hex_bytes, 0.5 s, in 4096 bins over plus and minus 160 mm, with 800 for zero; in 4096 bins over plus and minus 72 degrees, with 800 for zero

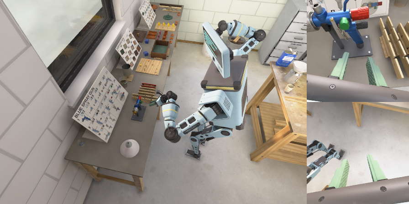R 516 917 1344, -33 94 -7, -23 -1 97, 40. L -8 1145 858, -74 65 15, 42 28 86, 39. Base. Camera 2079, 0 79 61, 100 -1 0

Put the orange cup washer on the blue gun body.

800800800800800800A1F73B8D675A73069597FA4E800800800
